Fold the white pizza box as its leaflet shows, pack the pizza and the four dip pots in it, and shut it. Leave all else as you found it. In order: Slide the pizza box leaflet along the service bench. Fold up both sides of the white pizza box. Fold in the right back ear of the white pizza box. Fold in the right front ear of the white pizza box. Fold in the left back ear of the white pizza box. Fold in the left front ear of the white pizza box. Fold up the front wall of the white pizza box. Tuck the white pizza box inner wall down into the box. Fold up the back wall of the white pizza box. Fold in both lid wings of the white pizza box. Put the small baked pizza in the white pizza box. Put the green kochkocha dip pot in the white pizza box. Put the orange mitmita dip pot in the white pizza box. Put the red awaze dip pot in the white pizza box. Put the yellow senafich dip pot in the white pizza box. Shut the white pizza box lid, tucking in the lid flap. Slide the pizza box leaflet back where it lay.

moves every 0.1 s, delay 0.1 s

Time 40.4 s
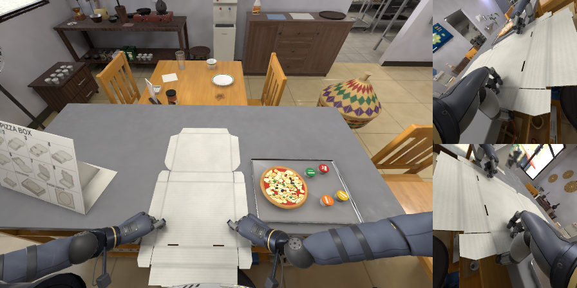C551 R521671285481597514421476557029t516516607i516577607m506543574r490540566l479539560e620589269 L446671286520597514420524446029t516484607i516424606m506456574r490460566l479461559e367579232

R498497500493500491500 L501497501494500510500
R499497500493500490500t500501499 L501498500493500510500i499498502
R499497500492500489500e484490526 L501498500492500511500e501497518
R497497500490500486500t500502499 L502497500490500514500t500498499
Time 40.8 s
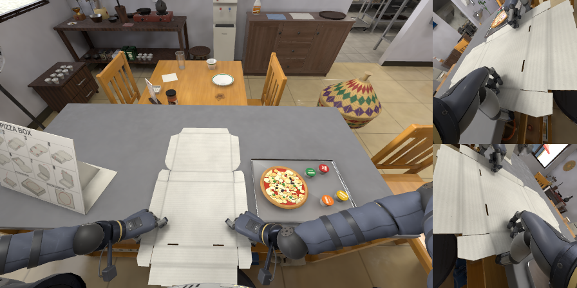C551 R521670285494600505419492559029t516516608i516577606m506543574r490540566l479539560e615585279 L445669286506600505418508444029t516485608i516424607m506456574r490460566l479461559e366573244

R497496500488500484500e473487533 L503496498489500516500i499497503
R495495500488500483500i500500501e472490529 L505496498488501517500t500498498
R493495499487500483500t499504499i500497501m500501498r500500498l500500499e466489531 L508496498488501517500t499498498
R492495499487499483500t499507498i500496500m500500497r500500497l501500497 L510496498488501517500i499496503
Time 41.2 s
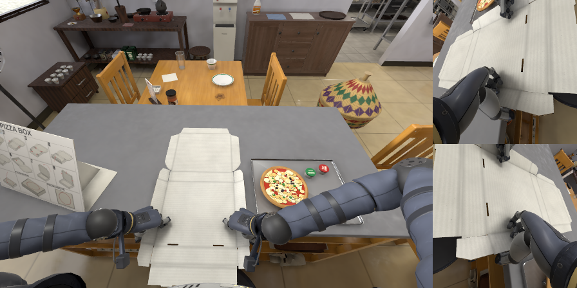C551 R521668284516598489421519558029t517516608i516576606m506543574r490540566l479539560e606581290 L445668285484598490419481444029t517484608i516424607m506456574r490460566l479461559e368576251

R489494500489499485500t500506498m500500497 L512495498489501515500t499498497
R485492500492500489500i500500501m500500497r500500497 L515494498491500511500t499498497i499495503
R484493504495500494500t501504498i500502501m500500497r500500497l500500497 L516494503495500507500i499494503
R488495515t502503498m500500497 L513496514497501503500i499494502
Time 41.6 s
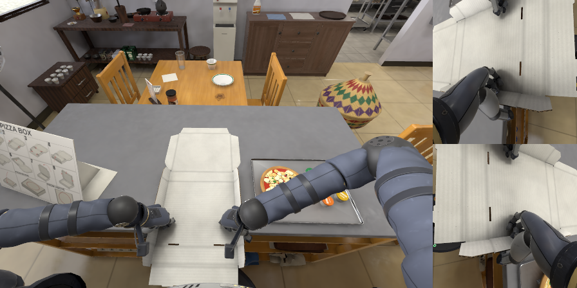C551 R518666283533591476426540554026t514517608i517572606m506543570r491540563l479539557e592576301 L449665284467592478425460448027t515483607i516424608m506456574r490460566l479461559e373583260

R493497524499500498500m500500497r499501498l500501498 L508498523
R495499527t502499499i499504501m500500505r500500503l500500502 L505499527499500501500t502500498i499494501
R495499528 L505500527
R496498528t503499498i499504501r500500504e494491505 L505500526t503500498
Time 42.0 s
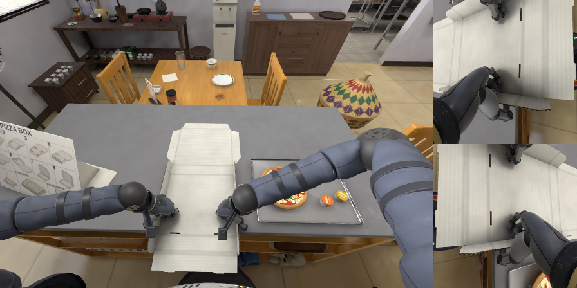C551 R516665293535590475427543553027t514516608i517574607m506543571r490540562l479539556e588573304 L450665294465591476425458449028t514482607i516423609m506456574r490460566l479461559e377586266

R496498523i499504501r500500503l500500502e493492505 L505499522t503501498i499495500
R496499513t504502498e495496503 L505499512
Rt504502498l500500502e496498502 Lt503501498
R497499500
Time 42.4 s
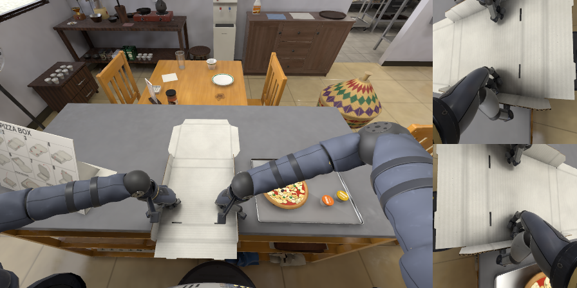C551 R516665300535590475427543553029t514515608i516576608m506543574r491540566l479539558e587570305 L450665301465591476425458449029t515483606i516421608m506456574r490460566l479461559e379587269

Rt504502497l500500502 L504499500i499497501
R496500500499499499500r499500500 L505500500499502501500t504501499r500501501
R495501498497493496500t504502497 L506501498497507504500
R493502497496489494500t504502497i500502500 L508502496496512506500i500498501
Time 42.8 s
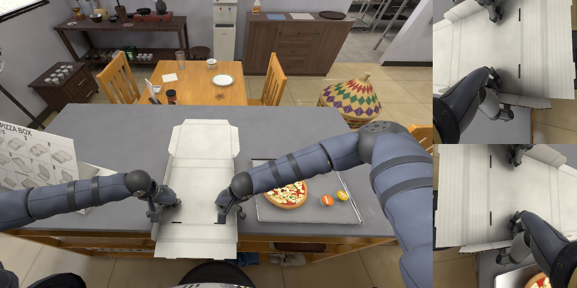C551 R515665300537590476426544551029t516516607i516578608m506543574r490540566l479539560e586569305 L450665301463590477424456452029t516483607i516421608m506456574r490460566l479461559e379587270

R491502497496487494500 L510502497497514506500t502501498
R488503496497486496500 L513503495497515504500r500499500
R485503495498485498500t500500498 L516504494498515502500
R483504495499487500500i499505502l501500500e487511501 L518505494499513499500t499500498i499496501
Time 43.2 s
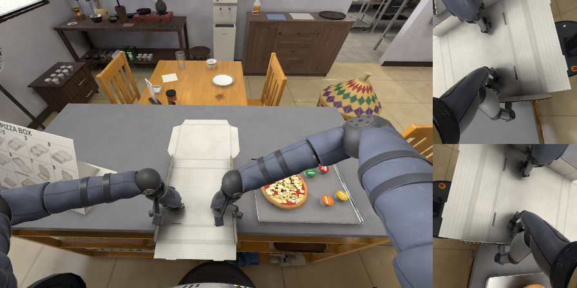C551 R513665300546587482420550534026t518518606i516574606m506543574r490540566l478539560e578568308 L453665301453587483419450469028t518484607i516424607m506456574r490460567l479461559e384589275

R482505496501490504500i499506502e495517497 L519506495500510496500
R483506497502494507500t500500498i499507502 L519506496500507493500t499500498i499493501
R486506499502497509500t500499498i499508502 L517506497501504491500
R488506500502499510500t500500498i499508502 L514506498501501489500t500500498i499492501
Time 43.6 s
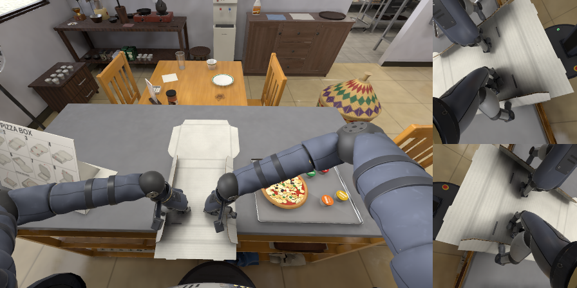C550 R506666299541591490412542524028t517516607i516575607m506543574r490540566l479539560e577572308 L459666300459591491412458479028t517484607i516425607m506456574r490460567l479461559e385590277

R488507500502500512500t500502498i499506502 L512506499502500488500t500499498
R487509500503501514500 L512508499503500486500i499495501
R487510500504501517500t500506497i500501500 L513510499503500482500t501495499i500502500r500500499
R489511500504500517500i500497499 L511511500503500483500t501492499i501507499m500500498r500500498l500500499
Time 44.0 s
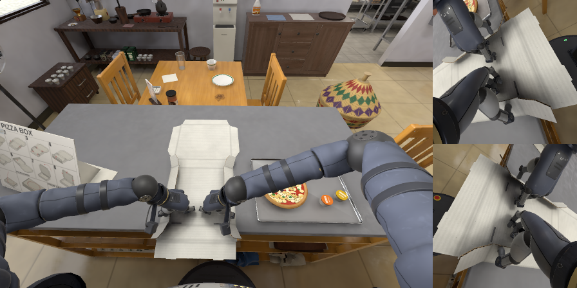C550 R502667300524597494406525525037t515511608i515582609m506543574r490540566l479539560e583576306 L463667301476597495406475478036t515489608i515418608m506456574r490460567l479461559e382590273

Rt501510496i501495499 L509512500502500489500m500500497r500500497l500500498
R492514502t503511496i501496499 Li501505499m500500497r500500497l500500497
R491515503500501504500t503512495 Lt503492498i500499500m500500502r500500501l500500501
R498502505499500500500t503513494 L498503505499500500500t503490498
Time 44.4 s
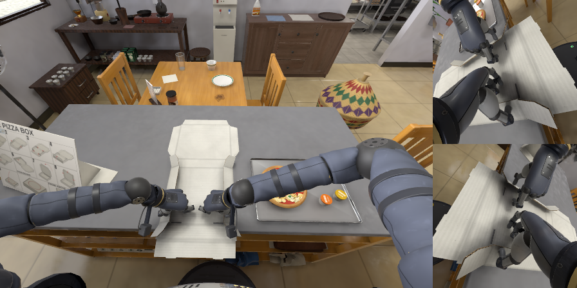C550 R502666301515599497405516526035t514510608i516578608m506543574r490540566l479539560e588579303 L463666302484599498404484478035t514491608i516425607m506456571r490460563l479461557e379588270

R499502504499500500500t503514494 Lt503489497l500500502
R495504504t502509495 L502503504t502490497
Rt501501499
Rt499494503 Lt500497499
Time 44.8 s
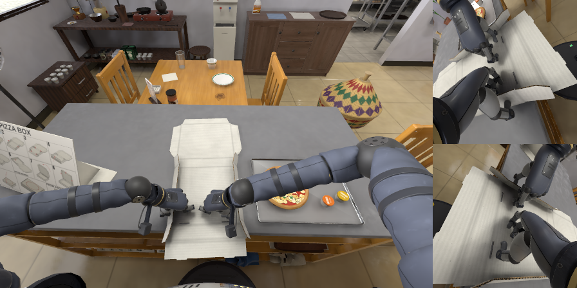C551 R502666299517599496405517526020t517525603i516578608m506543574r490540566l479539560e589578301 L464666300483599497404483478026t517481606i516423607m506456574r490460565l478461559e380588268

Rt499492504 Lt499499499
Lt499500500r500500502
Lt499501500
Rt500498501 Lt499502501
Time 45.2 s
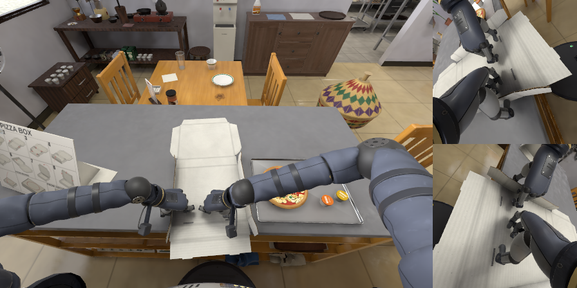C551 R502666300515599496405516526028t517518606i516578608m506543574r490540566l479539560e589578301 L463666301484599498404484478025t516480605i516423607m506456574r490460566l478461559e379588269

Lt500502501
Lt500503501r500500499
hold
hold
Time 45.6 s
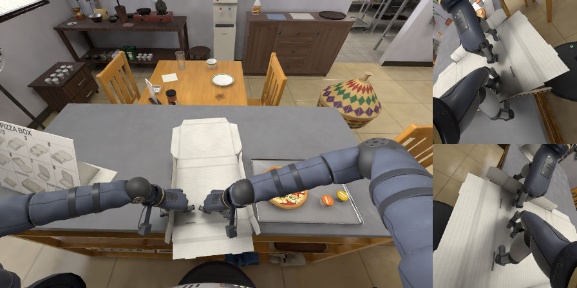C551 R502666300515599496405516526029t517516607i516578608m506543574r490540566l479539560e589578301 L464666301484599498404484478028t516482606i516423607m506456574r490460566l478461559e379588269

hold
hold
hold
hold
R500479500 L490499499
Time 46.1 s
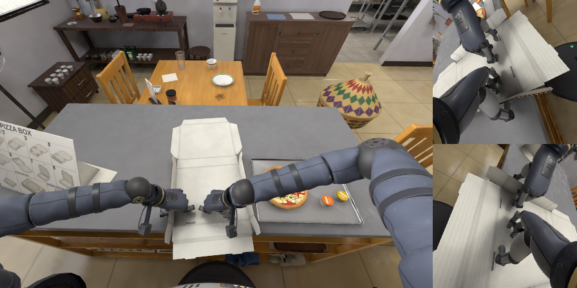C551 R502666300515599496405516526029t517516607i516578608m506543574r490540566l479539560e589578301 L464666301484599498404484478028t516483607i516423607m506456574r490460566l478461559e379588268

R500460500 L481497498
R500470500 L478497498
L479497499500501500500
L482498501500502500500
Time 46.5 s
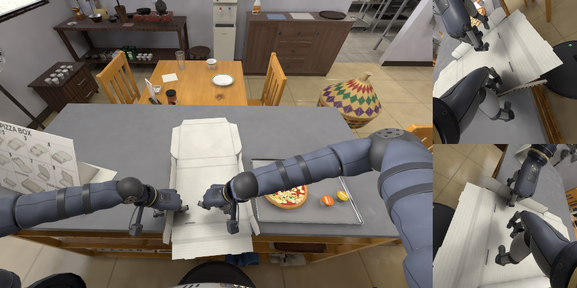C551 R502655300515599497405516526029t517516607i516578608m506543574r490540566l479539560e591572302 L457665300484599498404484478028t516483607i516423607m506456574r490460566l478461559e376584265

L485500503500503500500
L487501503500503500500
L487501503500503500500
L487500502500503500500
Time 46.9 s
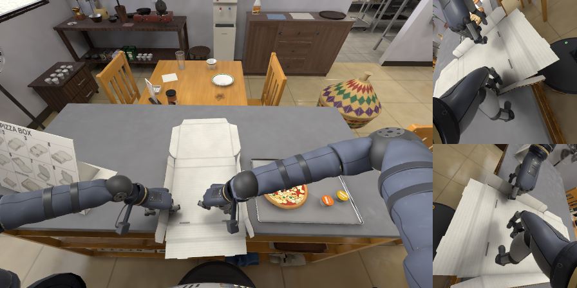C551 R502655300515599496405516526029t517516607i516578608m506543574r490540566l479539560e591572302 L450665301484599499403484482029t516483607i516423607m506456574r490460566l478461559e373580262

L486500502500503500500
L487501503500504500500
L488501503500504500500
L492500501
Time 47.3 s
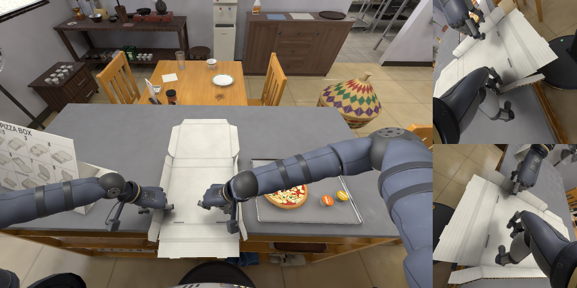C551 R502655300515599496405516526029t517516607i516578608m506543574r490540566l479539560e591572303 L444665302484599500402485487029t516483607i516423607m506456574r490460566l478461559e371577261

hold
L500500500
hold
R500499500t499497502i499503503 L501497500t499504503i499496504
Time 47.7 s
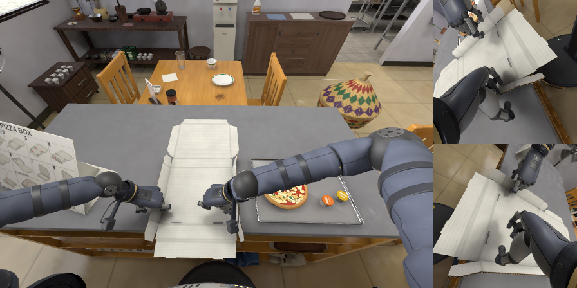C551 R502655300515599496405516526029t517516607i516578608m506543574r490540566l479539560e591572303 L442665303484599500402484489029t516483607i516423607m506456574r490460566l478461559e371576261

R501494502501501500500t499493510i499511515 L505481501t499508511i499488516
R503489507502503501500t499485516i499518517 L510466502500498500500t499515516i499481517
R507490519503508503500t499476513i500523510 L513473505500495499500t500522513i500481511
R512493531505514506500t500480507i500516502e519501489 L515488508501492498500t499520506i501488502
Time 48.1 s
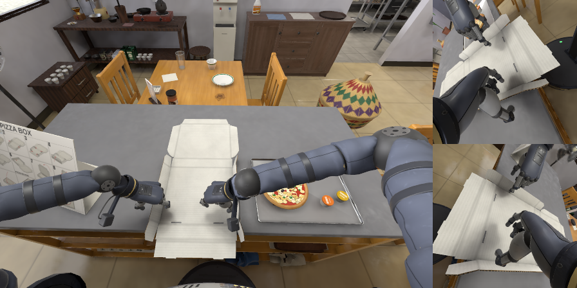C551 R503652302514599498406514530048t516505620i515594624m506543574r490540566l479539560e593571302 L445655303485599500402485486049t515495620i515406624m506456574r490460566l478461559e370574260

R514495537507516507500t500487500 L516496511501491497500t501513501i501491499
R514496537507516507500t500495499 L516497511501491497500t500505499i500495499
R513496537506516506500 L516497511501491497500
R513496536506516506500 L515497510501491497500
